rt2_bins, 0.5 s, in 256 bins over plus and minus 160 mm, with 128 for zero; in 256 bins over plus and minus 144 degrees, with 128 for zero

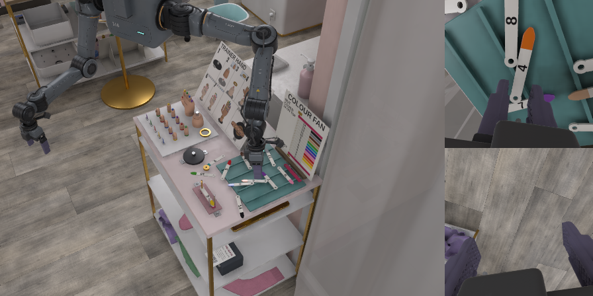R 526 -261 696, 0 0 -100, 0 -100 0, 94. L 280 723 837, 10 17 -98, -91 -38 -16, 24. Base. Camera 1297 1164 2097, -60 -36 -71, -51 86 0

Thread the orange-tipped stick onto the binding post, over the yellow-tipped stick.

0 128 128 128 128 128 128 0 129 132 109 128 128 128 190 128 128 128
